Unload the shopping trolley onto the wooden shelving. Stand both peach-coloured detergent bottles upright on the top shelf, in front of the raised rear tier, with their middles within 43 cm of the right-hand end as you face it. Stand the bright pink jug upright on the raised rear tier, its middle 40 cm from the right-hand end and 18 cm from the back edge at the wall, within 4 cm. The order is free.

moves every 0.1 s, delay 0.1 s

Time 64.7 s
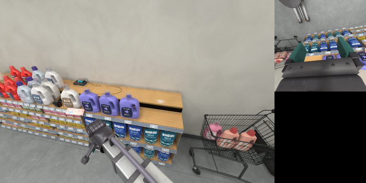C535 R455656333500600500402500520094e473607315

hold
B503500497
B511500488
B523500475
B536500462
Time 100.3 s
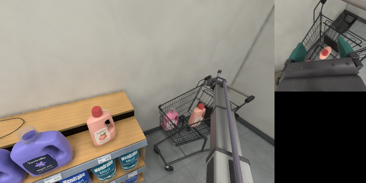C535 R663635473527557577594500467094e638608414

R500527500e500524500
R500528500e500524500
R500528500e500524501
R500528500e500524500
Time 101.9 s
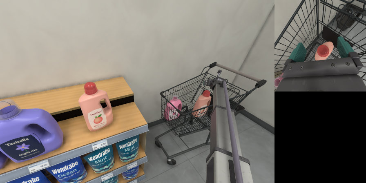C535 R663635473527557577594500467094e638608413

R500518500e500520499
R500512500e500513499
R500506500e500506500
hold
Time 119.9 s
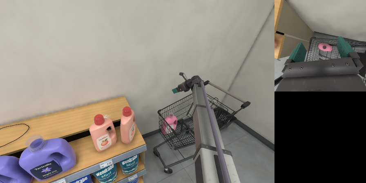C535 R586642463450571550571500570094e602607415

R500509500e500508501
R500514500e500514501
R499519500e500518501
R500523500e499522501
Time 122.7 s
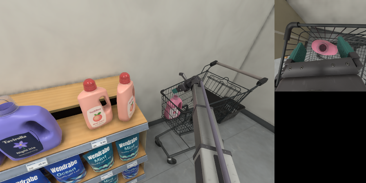C535 R585642463451571550571500570094e602608415

R500506500e501506500
hold
hold
hold
R500503500
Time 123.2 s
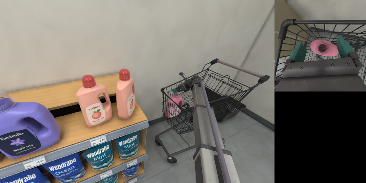C535 R586642463450571550571500570094e602607415

R500510500e500509501
R500518500e500518501
R500525500e500522501
R500527500e500524501
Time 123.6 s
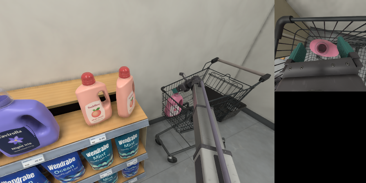C535 R586642463451571550571500570094e602607415

R500524500e500524501
R500517500e500517500
hold
hold
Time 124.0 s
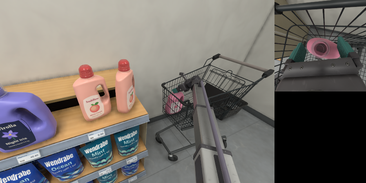C535 R586642463450571550571500570094e602607415

hold
hold
R499500502
R497500503500500500460
R497501503500500500460
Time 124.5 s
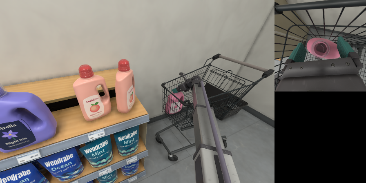C535 R585642464450571550571500570094e602607416

R499500501500500500460
hold
hold
R500500500500500500460
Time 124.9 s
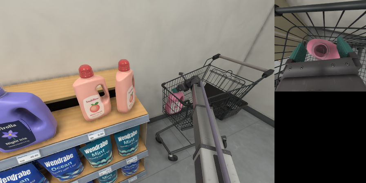C535 R585642464450571550571500570082e602607416

R500500500500500500460
R500500500500500500460
R500500500500500500460
R500500500500500500460
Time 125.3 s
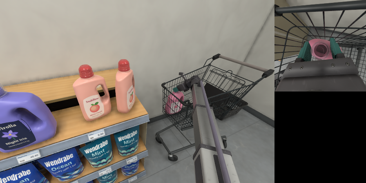C535 R585642464450571550571500570051e601607416

R500500501500500500490
R500500501500500500490
R500500501500500500490
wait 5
R501498501
R501492501e500491501
R500482500e501483500
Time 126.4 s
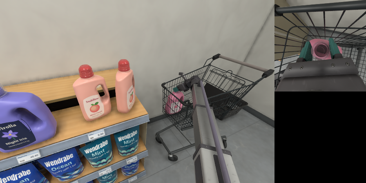C535 R585642464450571550571500570049e602606416

R500473498e501477499
R501465496e503474496
R502470497e503476497
R502479498e500484501
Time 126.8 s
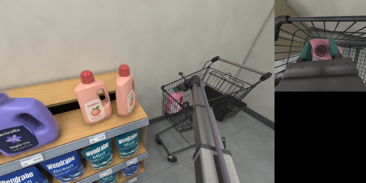C535 R585642464450570550571500570049e602606415

R501490498e499494502
Re500502501
Re500505500
Re500504500
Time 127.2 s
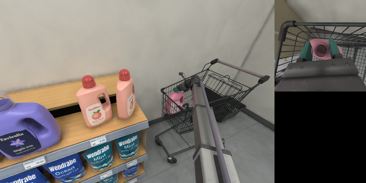C535 R585642464450571550571500570049e601607415

Re500504500
Re500504500
Re500504500
hold
R501496497
R501493497
R501489498
R501486498
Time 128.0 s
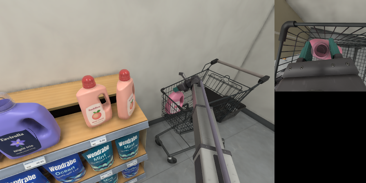C535 R585642464450571550571500570049e601606415

R501482498
R501478497e503485497
R501474497e502481498
R501471498e502477498
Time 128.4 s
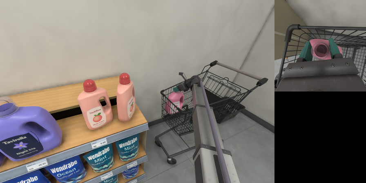C535 R585642464450571550571500570049e602606415

R500468498e502475498
R500465498e503476497
R501464498e503476497
R501466498e502476498
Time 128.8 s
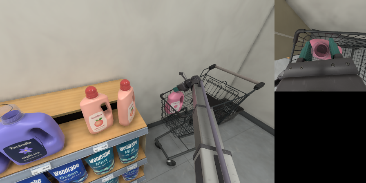C535 R585641464449569551571500570049e602606415

R501467498e502476498
R500468497e501476499
R501468497e501476498
R501467497e501476499
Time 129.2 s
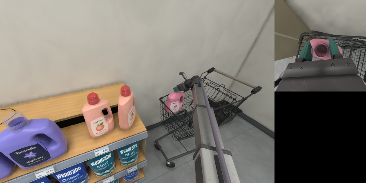C535 R585641464449569551571500570049e602606414

R501467498e502476499
R500467498e501476499
R500467498e501476499
R501466497e502476498
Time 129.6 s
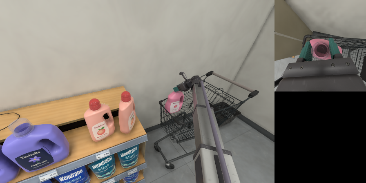C535 R585641464449569551571500570049e602606415

R501466497e502476498
R501468497e501476499
R500468498e501476499
R501468498e501476499
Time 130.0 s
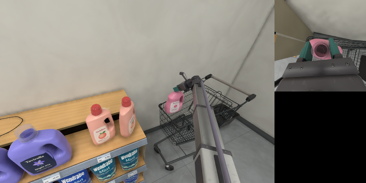C535 R585641464449569551571500570049e602606414

R501467498e502476499
R501467497e502476498
R500467497e501476498
R500466497e501476498
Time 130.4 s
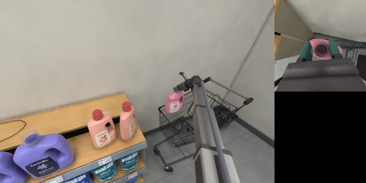C535 R585641464449569551571500570049e602606414

R501467498e502476499
R501467498e502476499
R501467497e502476499
R500467497e501476498
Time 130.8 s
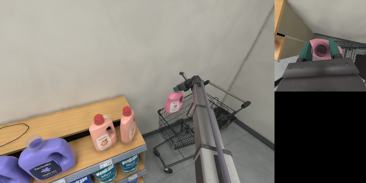C535 R585641464449569551571500570049e602606414

R501468497e501476499
R501468498e501476499
R501468497e501476499
R500468497e501476498
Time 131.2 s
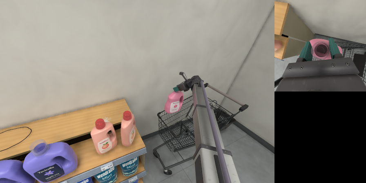C535 R585641464449569551571500570049e602606415

R500468497e501476499
R501471497e501476500
R501475497e500477501
R501480497e498483503
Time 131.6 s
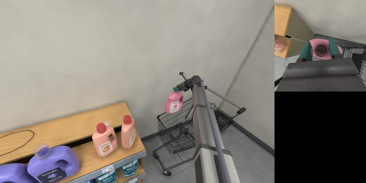C535 R585641464449570551571500570049e602606415

R500485497
R500491497
Re500502501
Re500505501
